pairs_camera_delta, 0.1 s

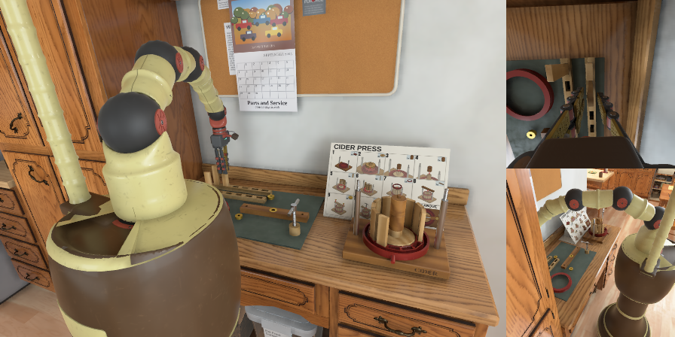R -137 -2 1502, 9 92 39, 40 -39 83, 28. Base. Camera 699, -9 -92 -39

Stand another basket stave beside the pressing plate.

position x=+1 y=+4 z=+2 rotation rx=+0.2 ry=+0.0 rz=+0.0 | base forward=+0 left=+0 turn_left=+0.0
